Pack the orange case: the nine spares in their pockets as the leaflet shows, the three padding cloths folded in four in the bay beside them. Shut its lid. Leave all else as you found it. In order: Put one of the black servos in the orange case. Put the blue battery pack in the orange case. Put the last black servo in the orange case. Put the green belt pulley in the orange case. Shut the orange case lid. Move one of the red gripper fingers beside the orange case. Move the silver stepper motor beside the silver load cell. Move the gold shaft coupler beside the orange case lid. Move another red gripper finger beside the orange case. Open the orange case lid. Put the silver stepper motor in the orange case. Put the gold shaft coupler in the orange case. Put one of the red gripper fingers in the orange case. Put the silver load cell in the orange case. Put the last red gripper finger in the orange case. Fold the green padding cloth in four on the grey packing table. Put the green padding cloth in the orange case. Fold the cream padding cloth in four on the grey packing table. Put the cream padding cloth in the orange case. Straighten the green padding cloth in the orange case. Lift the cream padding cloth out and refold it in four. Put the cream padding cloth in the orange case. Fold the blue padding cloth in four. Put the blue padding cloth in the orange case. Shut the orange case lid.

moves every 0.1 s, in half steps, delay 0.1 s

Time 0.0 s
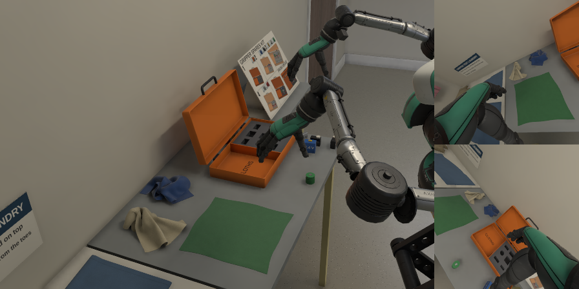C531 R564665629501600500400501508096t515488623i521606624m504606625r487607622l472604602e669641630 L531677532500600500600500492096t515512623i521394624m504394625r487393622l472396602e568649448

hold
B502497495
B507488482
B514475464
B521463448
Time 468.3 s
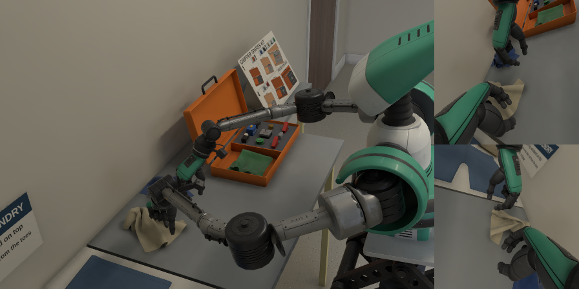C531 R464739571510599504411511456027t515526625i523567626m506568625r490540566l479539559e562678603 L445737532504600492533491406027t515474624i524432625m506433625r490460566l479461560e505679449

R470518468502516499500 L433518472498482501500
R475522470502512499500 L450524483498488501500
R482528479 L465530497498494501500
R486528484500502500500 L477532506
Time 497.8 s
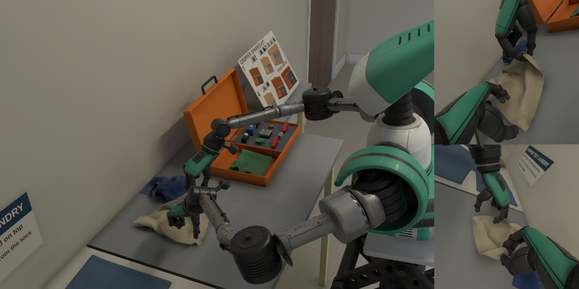C531 R470739576501600500416501446000t516542622i523557625m506557624r490543556l478541551e569681611 L460747540499600502568502426056t515489624i524418625m507418626r490460566l479461559e507683444

L506514504
L503512503
L503512501
L503512501
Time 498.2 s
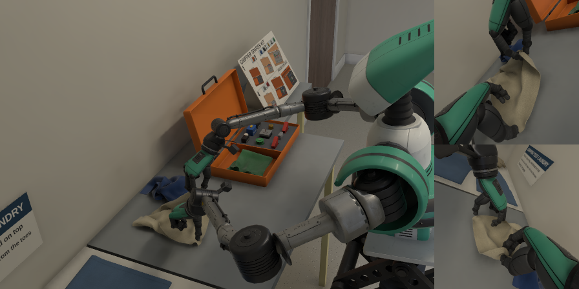C531 R470739576501600500416501446000t516542622i523557625m506557624r490543556l478541551e569681611 L460750541499600502568502426056t515489624i524418625m507418626r490460566l479461559e507684445

L502512499
L500512500
L500512500
L500508500
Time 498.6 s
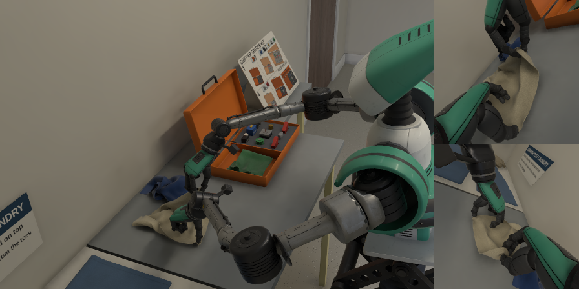C531 R470739576501600500416501446000t516542622i523557625m506557624r490543556l478541551e569681611 L461753541499600502568502426056t515489624i524418625m507418626r490460566l479461559e507685445

L500506500
hold
hold
hold
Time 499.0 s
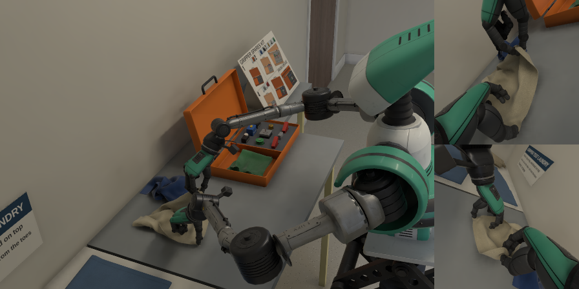C531 R470739576501600500416501446000t516542622i523557625m506557624r490543556l478541551e569681611 L461754542499600502568502426056t515489624i524418625m507418626r490460566l479461559e507686446

L502500499
L500502500
L500504500
L500506500
L502506499
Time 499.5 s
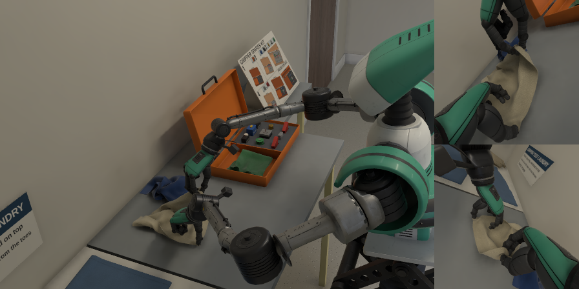C531 R470739576501600500416501446000t516542622i523557625m506557624r490543556l478541551e569681611 L461755542499600502568502426057t515489624i524418625m507418626r490460566l479461559e508686446

hold
Lt501497500i500501500m500501500
L499508498t501491500i499504500m500504499r500500499l500500499
Lt501485499i499507500m500507499r500500497l500500497
L501506497t501483498i499508499m500508498l501500497
Lt502483497i500508499m500508498r500500497
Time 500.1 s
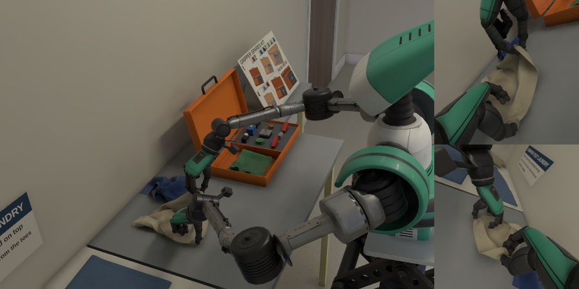C531 R470739576501600500416501446000t516542622i523557625m506557624r490543556l478541551e569681611 L461755541499600501568502426044t515481624i523422625m506423625r490460564l479461558e508686446

Lt501491498i500506499m500506499r500500497l501499497
Lt500497500r500500498l500500498
Lt500504501i500501500m500499501r500500501l500500501
L503504497t499508502i500499501m500498502r500499503
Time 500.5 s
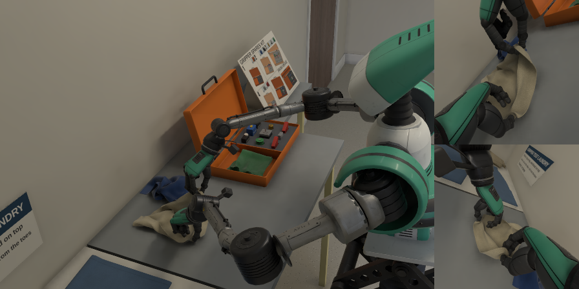C531 R470739576501600500416501446000t516542622i523557625m506557624r490543556l478541551e569681611 L461755542498600502568502426026t516470622i523429624m506430623r490460561l479461555e508686446

L503506497t499509502i501498501m500497502r500500504
Lt500505502r500500503l500500503
Lt500498501i500501500m500502500
Lt501491499i499505499m500505499r500500498l500499499
Lt501490498i499506499m500506498r500500497l501500497
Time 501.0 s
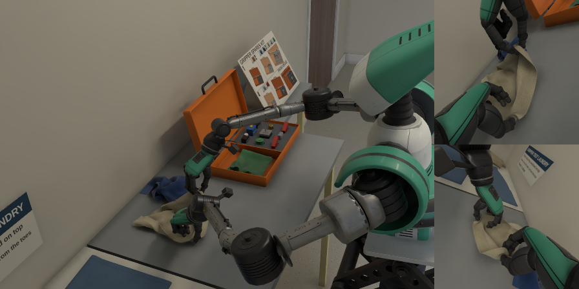C531 R470739576501600500416501446000t516542622i523557625m506557624r490543556l478541551e569681611 L461755541498600502568502426032t515474624i524427625m506428625r490460566l479461559e508686446

L501508497t501486497i499508499m500507498l501500497
Lt501491498r500500497l501499498
Lt501492498i500506499m499505499r500500497l500500498
L503506497i500505499m499504499l500500498
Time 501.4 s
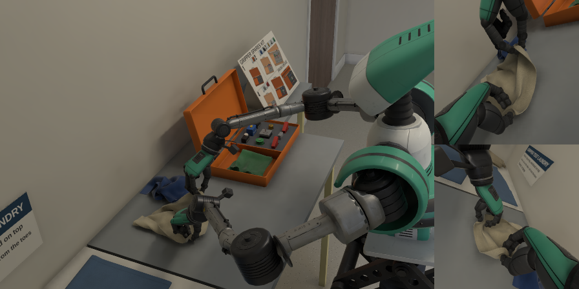C531 R470739576501600500416501446000t516542622i523557625m506557624r490543556l478541551e569681611 L461755541498600502568503426011t516461621i523435624m506436623r490460562l479461556e508686445

Lt500495498i500505499m500504499r500500497l500500498
L503506497t500496499m500503500l500499498
Li500503500m500503500r500499497l500499498
L501506497t500498500
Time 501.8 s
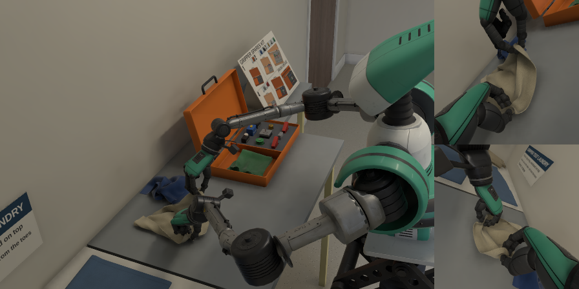C531 R470739576501600500416501446001t516542622i523557625m507557624r490543556l478541551e569681611 L461755541498600502568503426002t517457620i523439623m506440622r490460559l479460553e508686445

L501508497t499500501i500501501m500501501l500499499
Lt499503502i500500501m500500501r499499499l500499499
Lt500498500i500502500m500502500
Lt500498500r500499499
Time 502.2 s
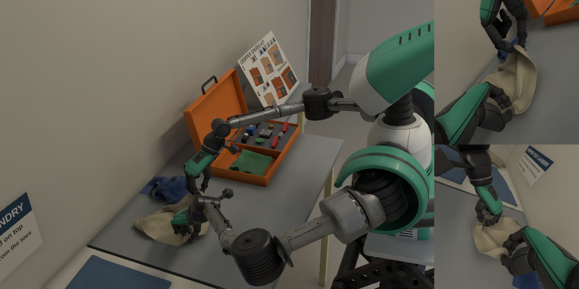C531 R470739576501600500416501446001t516542622i523557625m507557624r490543556l478541551e569681611 L461755541498600502568503426003t516458621i523440624m506440624r490459557l478459551e508686445

L503508497t500493498i500505499m500504499r500498499
Lt500492497m500505498
Lt500492497i499506499
L503508497t500491496m500505498
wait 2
L503510495
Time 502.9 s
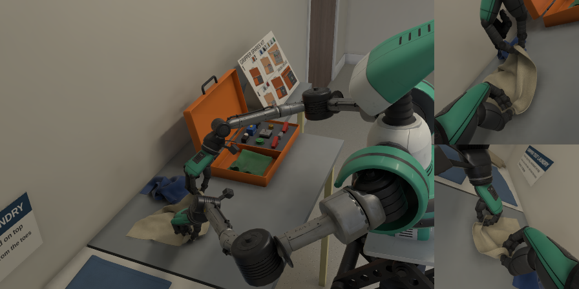C531 R470739576501600500416501446001t516542622i523557625m507557624r490543556l478541551e569681611 L461755541498600502568503426001t516457622i523441625m506442624r490457556l478458551e508686445

L503508495
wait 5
L501506497
L501504497
R500498500 L501498497
L501492497
R499496498 L500486500i500506498
L498482501
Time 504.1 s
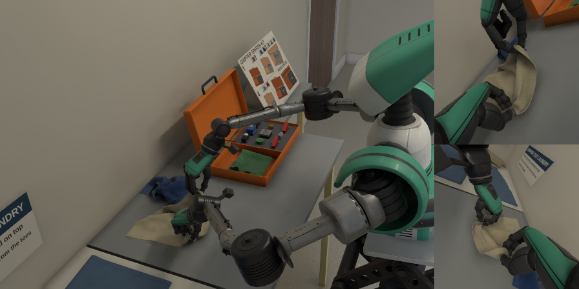C531 R470738576501600500416501446001t516542622i523557625m507557624r490543556l478541551e569681611 L461754540498600502568502426001t516457622i523441625m506443623r490457556l478458551e508686444

R500496500500502500500 L496478501
R503494501500504500500 L494476502500502500500i499506498m500505498
R503492501500508500500 L492470503499504498500
R503490501500510500500 L490468501499504498500
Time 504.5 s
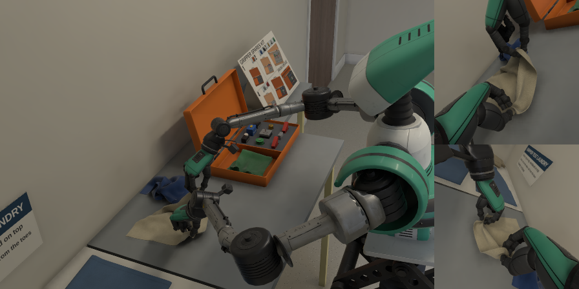C531 R470738576501600500415501447001t516542622i523557625m507557624r490543556l478541551e569680611 L461750541498600502567502426001t517457622i524441625m506442624r490457556l478458551e508685444

R503488503500510500500 L488466502499504498500
R505488503500510500500 L488466502500506500500
R505488503500510500500 L488464502498506501500
R505490503500512500500 L487464500497506499500
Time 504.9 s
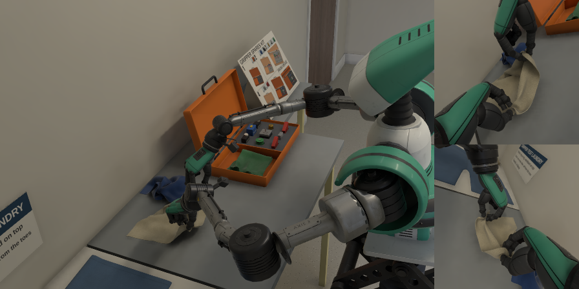C531 R471736577501600500412501453001t516542622i523557625m507557624r490543556l478541551e571679613 L459744541500600501565501424001t517458622i523441625m507443624r490457556l478458551e507682445

R503488503500512500500 L486464503499506498500
R503488503500512500500 L489466504499506498500
R503486503500510500500 L489464504
R504484505501510502500 L488462502500504500500
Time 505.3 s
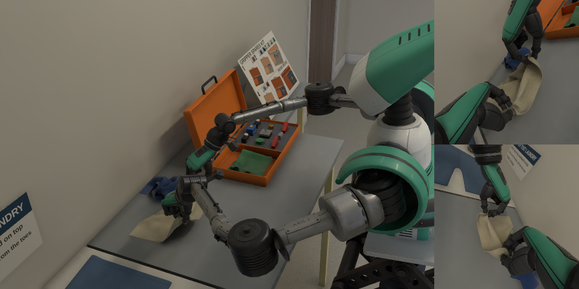C531 R471733577501600500408501461001t516542622i523557625m507557624r490543556l478541551e572677615 L456737542500600500562500421001t517458622i523441625m507443624r490457556l478458551e506679446

R499474504499510503500 L489460504501504502500e495480504
R496466506499510504500 L489458506503504501500
R494458506499510504500 L490454508503502503500
R492456509497510505500 L490454508506500504500
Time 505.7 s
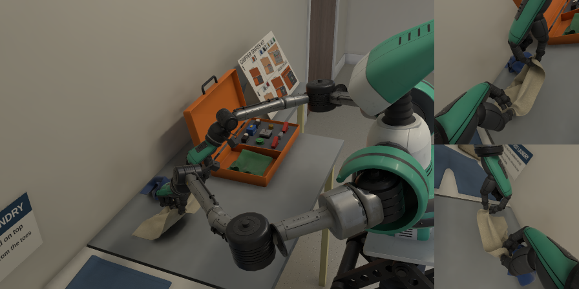C531 R471729578500600499406499467000t516542622i523557625m507557624r490543556l478541551e573675616 L454729542500600501560501420001t517458622i523441625m507443624r490457556l478458551e505676446

R491452510498510507500 L490452508506500504500
R492452509498508507500e503476508 L490454508506500504500
R492452507498508507500 L490452508506500504500
R492452509499508504500 L492452507
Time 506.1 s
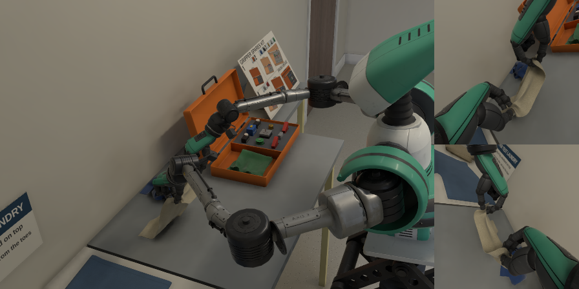C531 R469720580495600498404495474000t516542622i523557625m507557624r490543556l478541551e574672618 L451720544497600505559506420001t517457622i523441625m507443624r490457556l478458551e504674447

R492452509499506504500 L492452507503500503500
R492452509499504504500 L491452510503500503500
R492452507499504504500 L490452508
R492450507499504503500 L492452507503500501500e496478508
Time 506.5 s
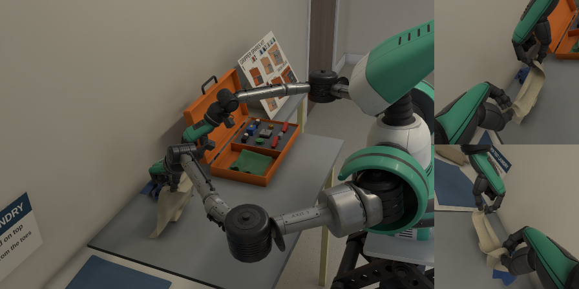C531 R467710582492600498403491478000t516542622i523557625m507557624r490543556l478541551e574668618 L449710546495600507559509420001t517457622i523441625m507443624r490457556l478458551e504671448

R494452506499504503500 L492452507503500503500
R494452506499504503500 L491452505503500503500
R494454506499504504500 L492454507503500501500
R494458506 L494456506503500501500
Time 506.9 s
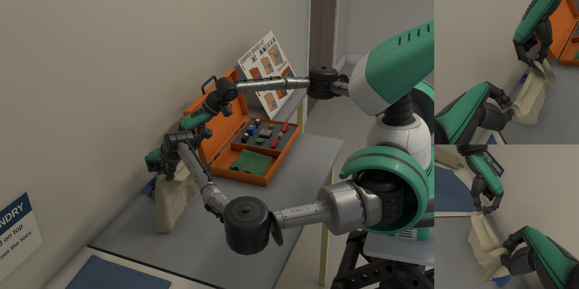C531 R466700583489599497402489481000t516542622i523557625m507557624r490543556l478541551e573665618 L447701547493599509559511420001t517457622i523441625m507443624r490457556l478458551e503667449

R495468504501502502500 L496466506
R496476501 L496478501
R498488501 L498490501
L500496500501500502500
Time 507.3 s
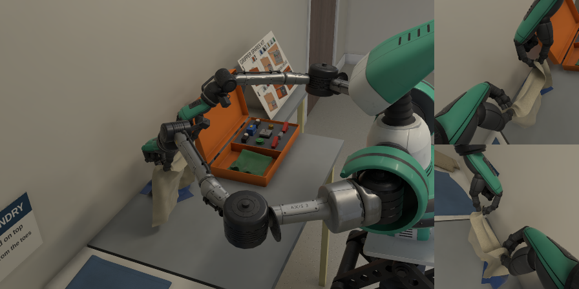C531 R464694584488599498402488482000t516542622i523557625m507557624r490543556l478541551e573662617 L446694549493599510559513420001t517457622i523441625m507443624r490457556l478458551e503665451

hold
hold
hold
hold
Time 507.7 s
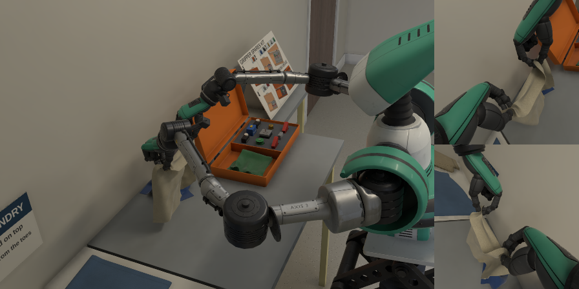C531 R464693584488599498402488482000t516542622i523557625m507557624r490543556l478541551e572662617 L446693549492599511559513420001t517457622i523441625m507443624r490457556l478458551e503665451

hold
hold
hold
hold
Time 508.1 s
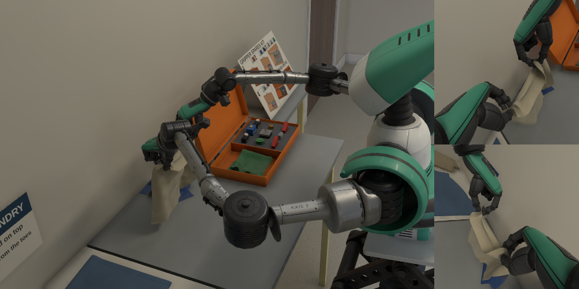C531 R464693584488599498402488482000t516542622i523557625m507557624r490543556l478541551e572662617 L446693549492599511559513420001t517457622i523441625m507443624r490457556l478458551e503665451

hold
L500498500
hold
hold
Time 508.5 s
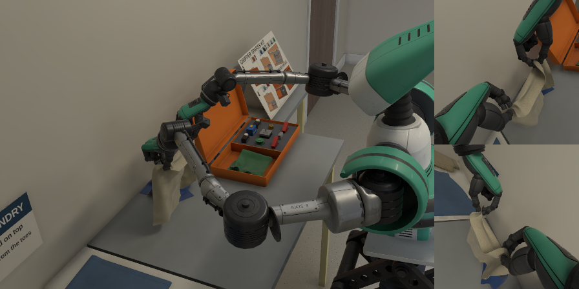C531 R464693584488599498402488482000t516542622i523557625m507557624r490543556l478541551e572662617 L446693549492599511559513420001t517457622i523441625m507443624r490457556l478458551e503665451

hold
hold
hold
hold
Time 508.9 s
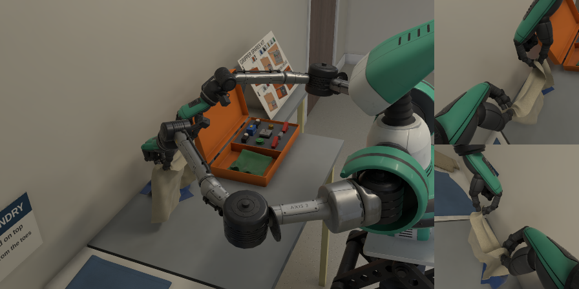C531 R464693584488599498402488482000t516542622i523557625m507557624r490543556l478541551e572662617 L446693549492599511559513420001t517457622i523441625m507443624r490457556l478458551e503665451

hold
hold
hold
hold
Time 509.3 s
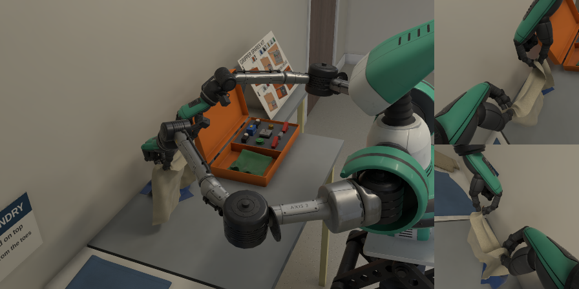C531 R464693584488599498402488482000t516542622i523557625m507557624r490543556l478541551e572662617 L446693549492599511559513420001t517457622i523441625m507443624r490457556l478458551e503665451

hold
hold
hold
hold
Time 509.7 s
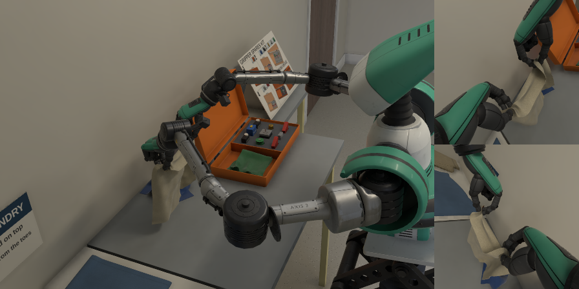C531 R464693584488599498402488482000t516542622i523557625m507557624r490543556l478541551e572662617 L446693549492599511559513420001t517457622i523441625m507443624r490457556l478458551e503665451

hold
hold
B494501499
B480502498
B465504497
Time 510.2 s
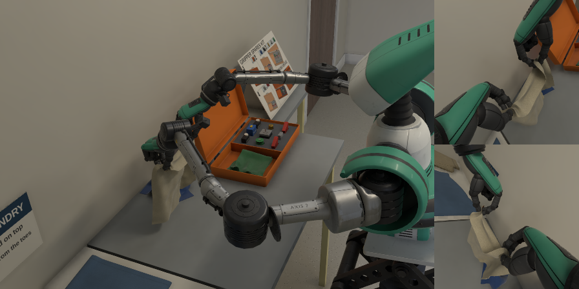C531 R464693584488599498402488483000t516542622i523557625m507557624r490543556l478541551e573662617 L446694549492599511559513420001t517457622i523441625m507443624r490457556l478458551e503665451

B459504497
B464504497
B478502499
L489510506499500498500
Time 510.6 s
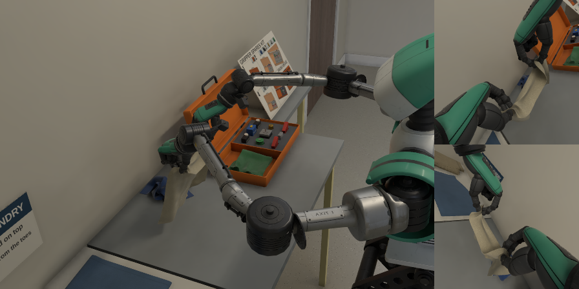C531 R479692577487599498402487483000t516542622i523557625m507557624r490543556l478541551e586662610 L461692541492599511558514420001t517457622i523441625m507443624r490457556l478458551e515665444

hold
hold
L502496499
hold
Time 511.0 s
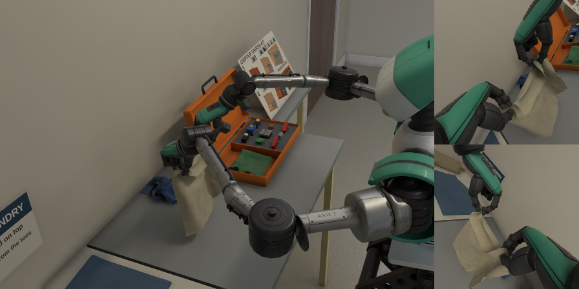C531 R478694578489599498402488483000t516542622i523557625m507557624r490543556l478541551e588662609 L459695542493599510558513420001t517457622i523441625m507443624r490457556l478458551e517665443

hold
hold
hold
hold
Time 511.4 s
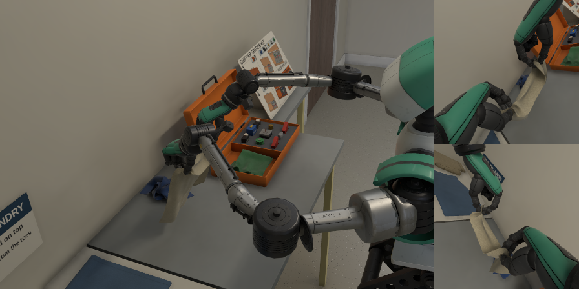C531 R480693576488599498402488483000t516542622i523557625m507557624r490543556l478541551e588662609 L461693541492599511558513420001t517457622i523441625m507443624r490457556l478458551e517665443

hold
R506500498500498500500 L506498498
R508504497500494500500 L508504499
R510512499501488497500 L510510499497500499500
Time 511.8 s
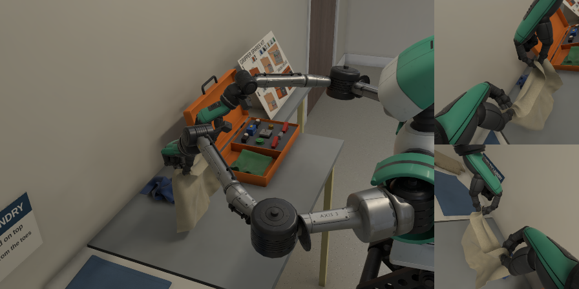C531 R480693577488599498402488483000t516542622i523557625m507557624r490543556l478541551e588662609 L461693541492599511558513420001t517457622i523441625m507443624r490457556l478458551e517665443

R513518500501484496500 L514514497497498497500
R516522499501482496500 L518516496497498497500
R518522498501482496500 L522518497497500497500
R521522495502486495500 L523520494495500498500
